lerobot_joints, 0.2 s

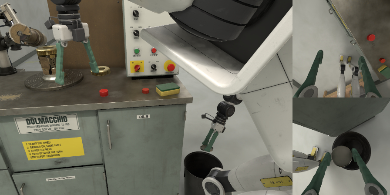R joints 20 42 -29 69 -36 -3 34, 288 -403 416, 18 40 -90, 49 -83 -28, 74. L joints 148 27 -112 104 -75 19 166, 561 199 980, 0 0 -100, 0 -100 0, 124. Torso joints 380. Camera -11 562 1205, 55 -71 -44, -79 -61 -1
{"right_j1.pos": 20.1, "right_j2.pos": 42.4, "right_j3.pos": -28.9, "right_j4.pos": 68.5, "right_j5.pos": -35.7, "right_j6.pos": -3.1, "right_j7.pos": 33.5, "right_grip.pos": 60, "left_j1.pos": 147.7, "left_j2.pos": 26.5, "left_j3.pos": -112.1, "left_j4.pos": 104.2, "left_j5.pos": -74.5, "left_j6.pos": 19.5, "left_j7.pos": 165.9, "left_grip.pos": 100, "t1.pos": 379.9}

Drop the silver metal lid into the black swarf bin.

{"right_j1.pos": 21.0, "right_j2.pos": 35.4, "right_j3.pos": -30.9, "right_j4.pos": 62.6, "right_j5.pos": -24.5, "right_j6.pos": -10.0, "right_j7.pos": 29.1, "right_grip.pos": 48, "left_j1.pos": 147.7, "left_j2.pos": 26.6, "left_j3.pos": -112.1, "left_j4.pos": 104.2, "left_j5.pos": -74.5, "left_j6.pos": 19.5, "left_j7.pos": 165.9, "left_grip.pos": 100, "t1.pos": 379.9}
